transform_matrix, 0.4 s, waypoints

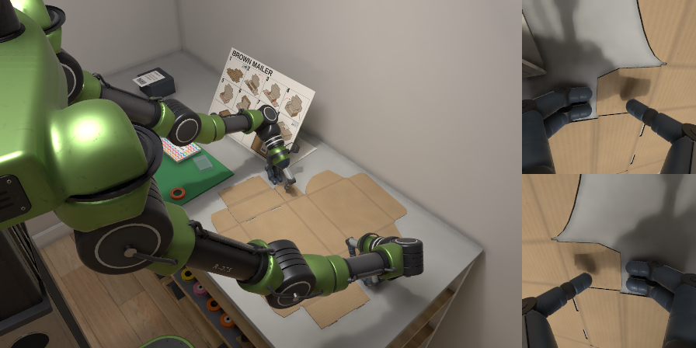R 654 -188 806, 1 25 -97, -2 -97 -25, 39, tips 0 -29 129, 12 27 130, -12 27 130. L 661 197 806, -1 -25 -97, -2 -97 25, 39, tips 0 29 129, 12 -28 130, -12 -28 130. Base. Camera 28 -652 1839, 40 62 -68, 84 -54 0
right matrix: 1.000 -0.022 0.007 0.654 -0.023 -0.968 0.252 -0.188 0.001 -0.252 -0.968 0.806; gripper: 0.039; thumb: 0.000 -0.029 0.129; index: 0.012 0.027 0.130; middle: -0.012 0.027 0.130
left matrix: 1.000 -0.021 -0.008 0.661 -0.023 -0.967 -0.255 0.197 -0.003 0.255 -0.967 0.806; gripper: 0.039; thumb: 0.000 0.029 0.129; index: 0.012 -0.028 0.130; middle: -0.012 -0.028 0.130
base: 0.000 0.000 0.000

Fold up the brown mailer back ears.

right matrix: 1.000 -0.022 0.006 0.654 -0.022 -0.967 0.255 -0.176 0.000 -0.255 -0.967 0.807; gripper: 0.040; thumb: 0.000 -0.029 0.130; index: 0.012 0.029 0.131; middle: -0.012 0.029 0.131
left matrix: 1.000 -0.022 -0.009 0.661 -0.023 -0.966 -0.258 0.185 -0.003 0.258 -0.966 0.808; gripper: 0.040; index: 0.012 -0.029 0.131; middle: -0.012 -0.028 0.132
